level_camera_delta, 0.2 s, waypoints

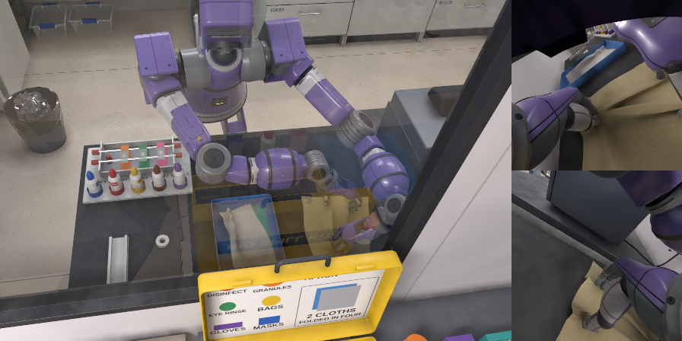R 320 1155 849, 1 100 0, 100 -1 0, 62, tips 15 8 124, 21 85 125, 4 85 125, -12 86 122. L 325 1154 693, 0 100 0, 99 0 14, 0, tips 17 -63 118, 21 -75 125, 4 -69 124, -13 -69 122. Base. Camera 1169, 4 76 64, 100 -5 0

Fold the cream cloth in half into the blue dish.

R500504499500500501482t500506500i500494500m500496500r500495500 L500504500500500499500t501490494i500515497m500503499 B500500500
